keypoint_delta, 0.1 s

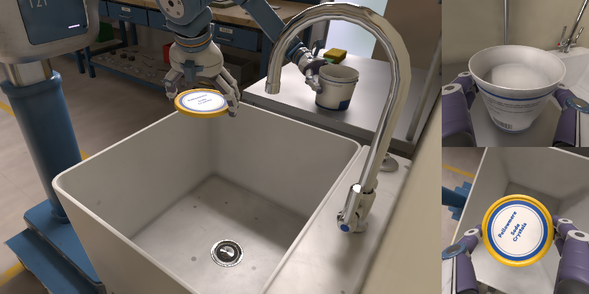R -34 286 576, 5 92 39, 97 4 -23, 108, tips 0 -61 147, 12 65 148, -12 65 148. L 342 375 867, 45 22 -87, -89 0 -46, 113, tips 0 66 146, 12 -64 147, -12 -64 147. Camera 1297, 1 57 82, 100 -1 0

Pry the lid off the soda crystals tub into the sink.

R490553501520501496487502491t500536499i500472503m500471503 L500501500489500494512500505t500510499i500489499m500489499
